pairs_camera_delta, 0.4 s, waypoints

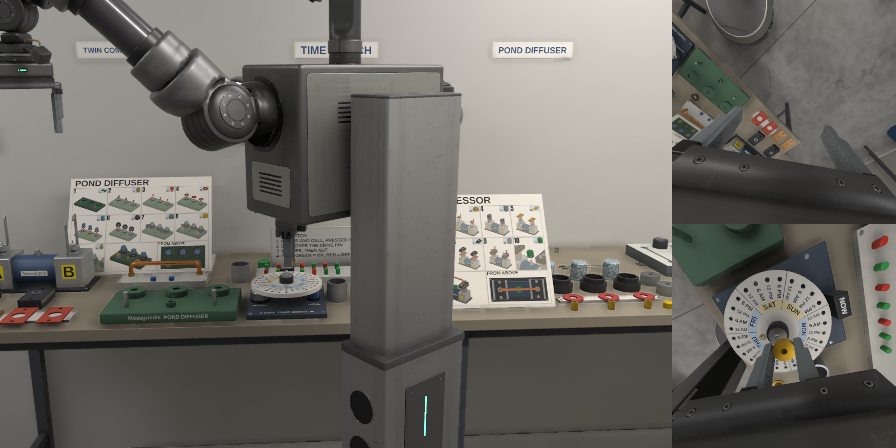R -117 90 1645, 1 97 24, 10 -24 97, 27. L -584 -179 1221, 0 97 23, -76 15 -63, 110. Base. Camera 587, 0 -97 -23

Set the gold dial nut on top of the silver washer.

R: position x=-8 y=+9 z=-5 rotation rx=-0.2 ry=-7.5 rz=-1.4 grip=-27 | L: position x=+0 y=+0 z=+0 | base forward=+0 left=+0 turn_left=+0.0
